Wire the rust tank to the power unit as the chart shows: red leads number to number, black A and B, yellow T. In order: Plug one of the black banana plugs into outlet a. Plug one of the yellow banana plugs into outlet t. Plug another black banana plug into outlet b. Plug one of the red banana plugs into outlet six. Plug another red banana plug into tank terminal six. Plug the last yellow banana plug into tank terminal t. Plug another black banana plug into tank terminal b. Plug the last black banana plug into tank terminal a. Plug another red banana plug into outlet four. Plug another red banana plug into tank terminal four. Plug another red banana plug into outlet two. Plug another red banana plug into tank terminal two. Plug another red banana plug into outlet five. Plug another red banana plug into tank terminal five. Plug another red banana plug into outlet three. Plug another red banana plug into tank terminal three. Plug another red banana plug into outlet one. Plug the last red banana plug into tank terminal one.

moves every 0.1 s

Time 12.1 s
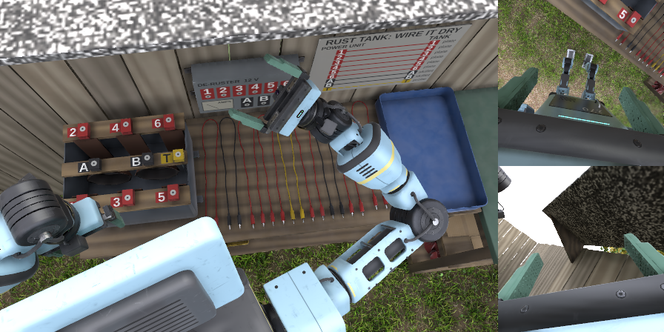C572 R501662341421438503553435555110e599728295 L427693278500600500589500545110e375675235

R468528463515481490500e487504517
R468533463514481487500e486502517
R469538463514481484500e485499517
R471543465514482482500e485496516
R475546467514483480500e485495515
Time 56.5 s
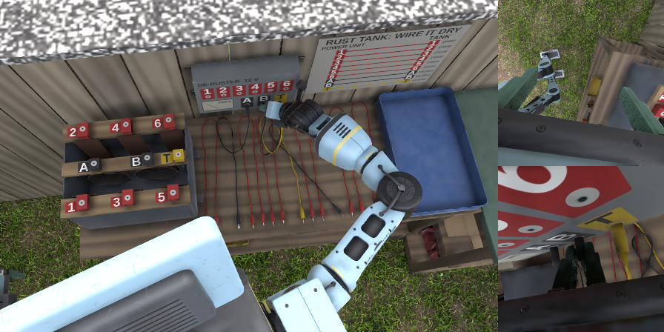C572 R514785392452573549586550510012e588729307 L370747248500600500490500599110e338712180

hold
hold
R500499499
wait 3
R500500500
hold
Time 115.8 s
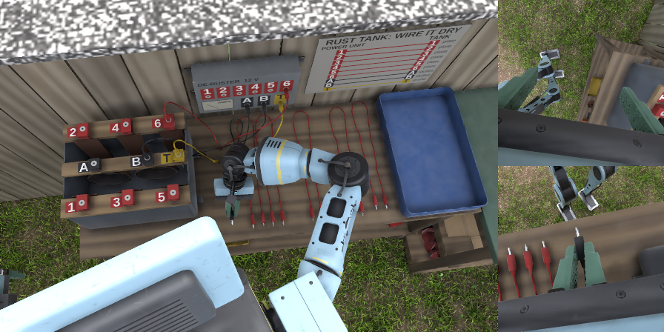C572 R489807313490584447402481489011e565737321 L370747248500600500490500599110e338712180

R487445503502492523500
R483445505503492523500
R479446506504492523500
R475446507505493524500
R472448509506493524500e501490500
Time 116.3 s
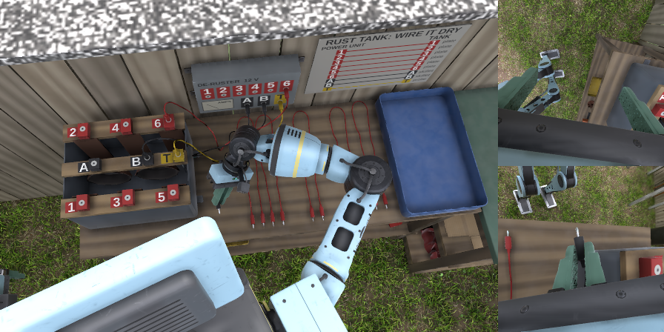C572 R479777315462578450422443472011e573731318 L370747247500600500490500599110e338712180

R468450510507493523500
R465452511508494522500
R462455511509494522500
R460458512510494521500
R456461513511495520500
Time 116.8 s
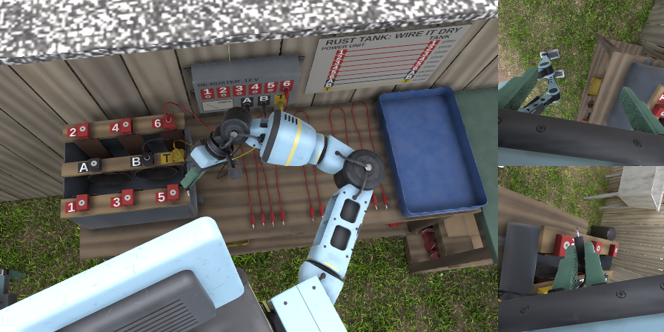C572 R459751321438564455456424453011e566728322 L370747248500600500490500599110e338712180

R455463514512496519500
R453467514513496518500e467495511
R451471515514496517500e465495510
R449476515515496515500e461496509
R448481516517497514500
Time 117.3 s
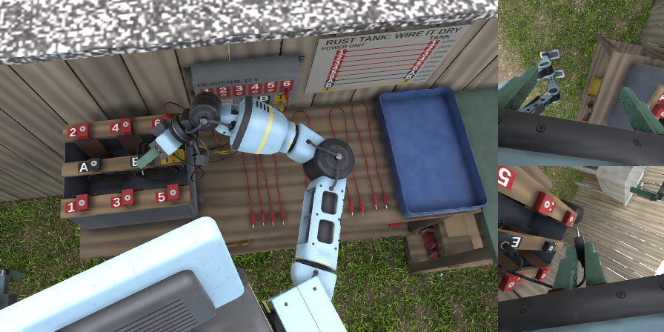C572 R433734329423552463486429431011e547726327 L370747247500600500490500600110e338712180

R445487517519497513500
R445495517521497511500
R447506516523496509500
R450516516525496507500
R458530514526496504500
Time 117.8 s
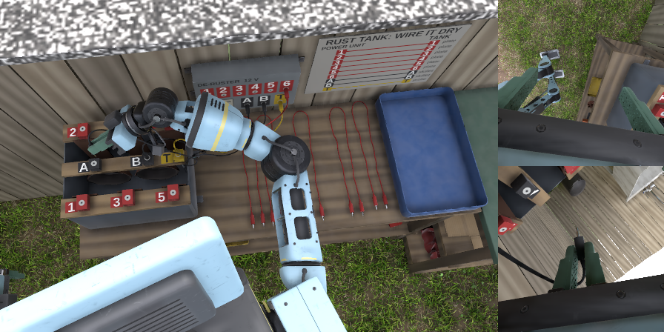C572 R404733338416548476504461408011e522727328 L370747248500600500490500599110e338712180

R466540511526496502500
R478545508523497500500
R488544505519497499500
R494538504512498499500
R496530504506499500500
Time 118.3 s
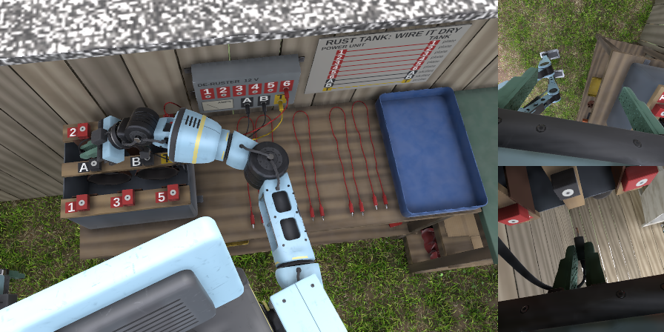C572 R392754341416554490511498401011e513734326 L370747248500600500490500599110e338712180

R497522504
R498514503
R499506501
hold
hold
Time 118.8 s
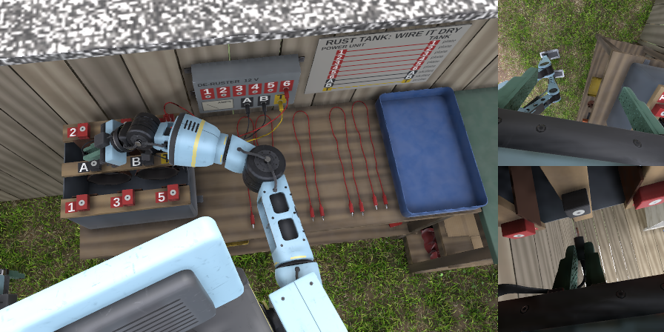C572 R391761343416554491511500401011e512737326 L370747248500600500490500599110e338712180

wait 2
R500501500
R501502499
R502504498
R502505498
R502506498
